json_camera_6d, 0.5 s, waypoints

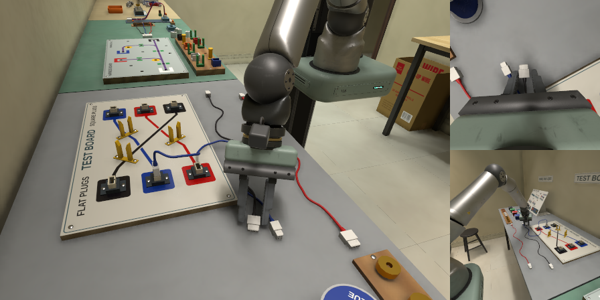R 48 110 469, -9 98 17, -99 -11 9, 28. Camera 1172, 4 -82 -57
{"arm": {"position": [0.048, 0.110, 0.469], "rotation": [-0.102, 0.163, -0.981, -0.991, -0.105, 0.086], "gripper": 0.028}}

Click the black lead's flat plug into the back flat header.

{"arm": {"position": [0.048, 0.111, 0.470], "rotation": [-0.103, 0.161, -0.982, -0.991, -0.106, 0.086], "gripper": 0.020}}
